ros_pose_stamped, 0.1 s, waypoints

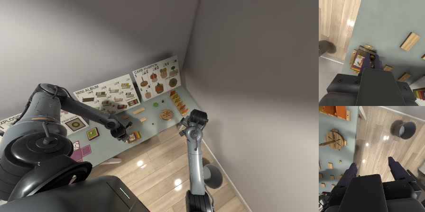R 463 5 226, 0 0 -100, 0 -100 0, 94. L 175 341 41, 0 0 -100, 17 99 0, 14. Base. Camera 209 38 924, 35 27 -90, 62 -79 0
right_pose: {position: {x: 0.4632, y: 0.0052, z: 0.2263}, orientation: {x: 1.000, y: 0.000, z: 0.000, w: 0.000}}
right_gripper: {position: 0.0940}
left_pose: {position: {x: 0.1755, y: 0.3413, z: 0.0412}, orientation: {x: -0.084, y: -0.996, z: -0.001, w: 0.000}}
left_gripper: {position: 0.0140}
base: {forward: 0.0000, left: 0.0000, turn_left: 0.000}

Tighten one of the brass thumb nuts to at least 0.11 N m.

right_pose: {position: {x: 0.4633, y: 0.0052, z: 0.2264}, orientation: {x: 1.000, y: 0.000, z: 0.000, w: 0.000}}
left_pose: {position: {x: 0.1756, y: 0.3413, z: 0.0414}, orientation: {x: -0.509, y: -0.861, z: -0.001, w: 0.000}}
left_gripper: {position: 0.0070}
base: {forward: 0.0003, left: -0.0008, turn_left: 0.001}
